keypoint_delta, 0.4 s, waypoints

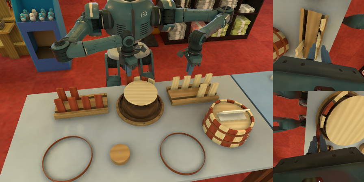R -36 668 818, 0 100 1, 55 0 -84, 10. L 301 672 842, 0 100 0, -16 0 99, 19. Base. Camera 830, 1 70 71, 100 -1 0

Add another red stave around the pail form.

R512517489501500490491500507 L499521499502501501501501501 B500500500
